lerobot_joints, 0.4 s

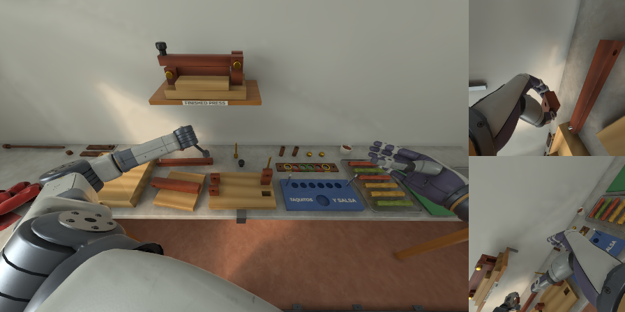R joints 19 30 5 130 -119 68 -89, 519 -160 369, 26 96 -10, 92 -27 -27, 96, tips 15 -12 123, 21 106 124, 4 106 125, -13 107 122, -28 104 102. L joints 27 64 -36 107 13 -84 29, 523 518 129, -12 66 -74, -98 -18 0, 34, tips 15 -22 124, 23 -71 125, 7 -71 126, -10 -43 56, -22 -42 51. Torso joints 782. Base. Head 26 46. Camera 121 38 635, 63 30 -71, 43 -90 0
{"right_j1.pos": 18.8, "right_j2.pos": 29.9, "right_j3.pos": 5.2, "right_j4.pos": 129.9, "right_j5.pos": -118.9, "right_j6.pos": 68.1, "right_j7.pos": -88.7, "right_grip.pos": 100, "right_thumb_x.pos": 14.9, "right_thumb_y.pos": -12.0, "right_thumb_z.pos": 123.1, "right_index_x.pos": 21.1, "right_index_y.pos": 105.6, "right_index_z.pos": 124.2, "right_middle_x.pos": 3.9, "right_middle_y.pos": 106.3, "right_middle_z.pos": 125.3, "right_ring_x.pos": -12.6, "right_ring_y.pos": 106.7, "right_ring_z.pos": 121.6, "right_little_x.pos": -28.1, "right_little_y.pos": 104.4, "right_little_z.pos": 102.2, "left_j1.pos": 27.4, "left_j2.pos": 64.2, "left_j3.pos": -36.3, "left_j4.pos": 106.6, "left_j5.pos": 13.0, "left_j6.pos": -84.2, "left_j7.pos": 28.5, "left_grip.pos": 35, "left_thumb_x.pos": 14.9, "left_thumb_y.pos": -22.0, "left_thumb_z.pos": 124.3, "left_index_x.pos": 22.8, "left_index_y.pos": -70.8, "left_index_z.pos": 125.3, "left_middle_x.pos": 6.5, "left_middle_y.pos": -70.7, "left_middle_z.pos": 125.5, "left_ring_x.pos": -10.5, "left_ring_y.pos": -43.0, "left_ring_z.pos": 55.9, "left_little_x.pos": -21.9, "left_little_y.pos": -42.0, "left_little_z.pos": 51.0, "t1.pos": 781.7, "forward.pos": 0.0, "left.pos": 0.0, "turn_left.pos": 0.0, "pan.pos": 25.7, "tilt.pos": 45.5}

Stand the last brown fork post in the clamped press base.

{"right_j1.pos": 18.7, "right_j2.pos": 29.9, "right_j3.pos": 5.2, "right_j4.pos": 130.0, "right_j5.pos": -118.8, "right_j6.pos": 68.1, "right_j7.pos": -88.7, "right_grip.pos": 100, "right_thumb_x.pos": 14.9, "right_thumb_y.pos": -12.0, "right_thumb_z.pos": 123.1, "right_index_x.pos": 21.1, "right_index_y.pos": 105.6, "right_index_z.pos": 124.3, "right_middle_x.pos": 3.9, "right_middle_y.pos": 106.3, "right_middle_z.pos": 125.3, "right_ring_x.pos": -12.6, "right_ring_y.pos": 106.7, "right_ring_z.pos": 121.6, "right_little_x.pos": -28.1, "right_little_y.pos": 104.3, "right_little_z.pos": 102.2, "left_j1.pos": 27.4, "left_j2.pos": 64.1, "left_j3.pos": -36.4, "left_j4.pos": 106.7, "left_j5.pos": 12.8, "left_j6.pos": -84.5, "left_j7.pos": 28.5, "left_grip.pos": 20, "left_thumb_x.pos": 18.1, "left_thumb_y.pos": -58.2, "left_thumb_z.pos": 111.2, "left_index_x.pos": 21.3, "left_index_y.pos": -52.9, "left_index_z.pos": 120.3, "left_middle_x.pos": 5.5, "left_middle_y.pos": -52.8, "left_middle_z.pos": 118.6, "left_ring_x.pos": -10.7, "left_ring_y.pos": -43.3, "left_ring_z.pos": 55.6, "left_little_x.pos": -21.2, "left_little_y.pos": -41.1, "left_little_z.pos": 51.8, "t1.pos": 781.7, "forward.pos": 46.9, "left.pos": -98.4, "turn_left.pos": 6.6, "pan.pos": 25.7, "tilt.pos": 45.5}
